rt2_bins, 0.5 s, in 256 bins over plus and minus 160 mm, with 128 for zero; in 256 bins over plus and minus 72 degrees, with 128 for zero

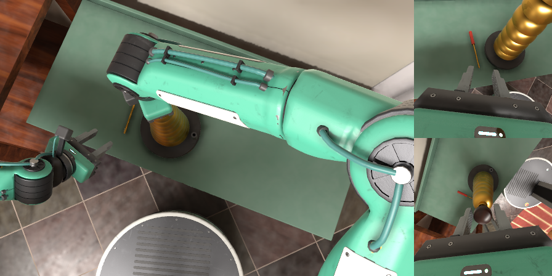R 541 13 344, 0 0 -100, -90 -44 -1, 43. L 473 165 156, 53 -35 -77, -56 -83 0, 38. Base. Camera 368 -99 1081, 14 1 -99, 9 -100 1

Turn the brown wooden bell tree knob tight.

0 128 127 128 128 128 231 154 128 128 128 128 128 128 167 128 128 128
